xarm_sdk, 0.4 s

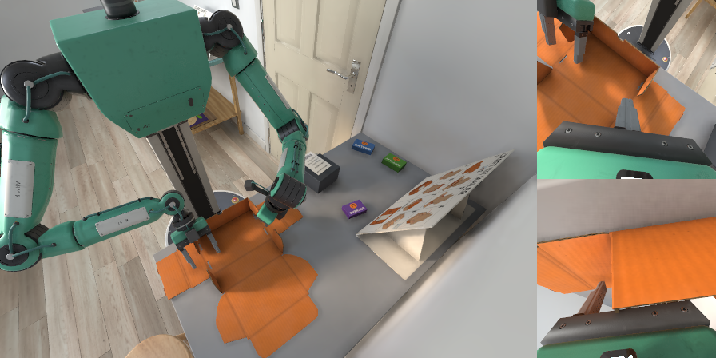R 438 -115 805, 64 1 -76, -2 100 0, 76. L 465 95 885, -41 -20 -89, -44 90 0, 0. Base. Camera 848 -106 1557, -56 35 -75, 58 81 -5
right.set_servo_cartesian([438.5, -115.2, 804.6, 179.7, 40.1, -179.3])
right.set_gripper_position(588)
left.set_servo_cartesian([465.3, 95.0, 884.7, 180.0, -27.4, -153.8])
left.set_gripper_position(0)
base.move(0.0, 0.0, 0.0)

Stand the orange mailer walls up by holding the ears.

right.set_servo_cartesian([436.6, -117.3, 793.5, 179.7, 42.9, -179.7])
left.set_servo_cartesian([532.6, 105.6, 879.8, 179.9, -46.3, -178.4])
base.move(0.0, 0.1, 0.0)
